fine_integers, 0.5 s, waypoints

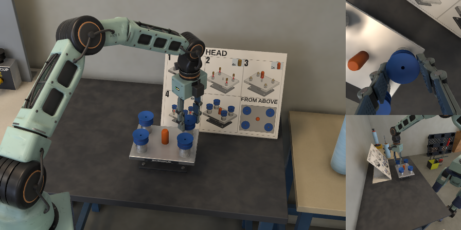R 373 -504 960, 0 -1 -100, 41 -91 1, 49. Base. Camera -705 -160 1930, 74 -20 -64, -26 -97 0
37252,-50404,96029,30644,6525,-101,4912,0,0,0

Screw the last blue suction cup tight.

37351,-50189,96214,30032,-9068,-132,3993,8,-1,1
